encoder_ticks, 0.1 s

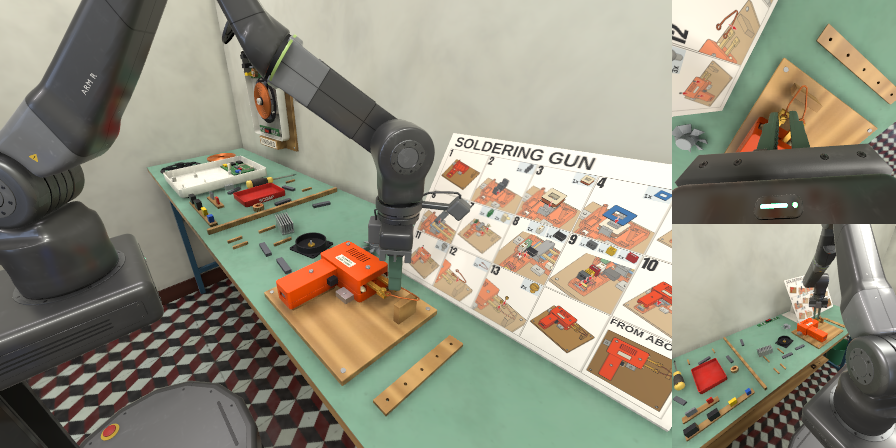R joints 34 56 72 0 52 17, 506 -382 65, 0 0 -100, -77 -63 0, 14. Torso joints 487. Base. Camera 179 -667 402, 52 72 -47, 79 -61 -5
2437,2684,2865,2049,2643,2236,14,487,0,0,2048

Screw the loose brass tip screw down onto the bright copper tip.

2436,2684,2865,2049,2644,2235,14,487,0,0,2048
